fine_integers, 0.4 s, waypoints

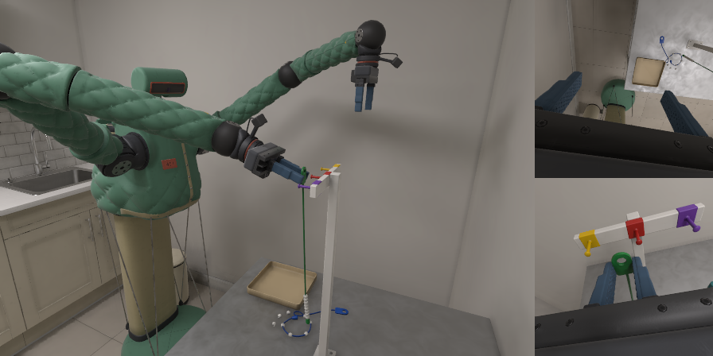R 884 -288 470, 93 8 -35, 9 -100 -1, 24. L 908 117 609, 0 0 -100, 0 -100 0, 110. Camera 1167 -895 657, -50 82 -28, 85 52 1
88402,-28801,46983,-25307,-1057,-17642,2412,90791,11694,60864,-31396,-4,19,11000

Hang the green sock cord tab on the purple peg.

88975,-35666,46952,-25314,-1107,-17705,57,90801,11677,60863,-31391,0,35,11000
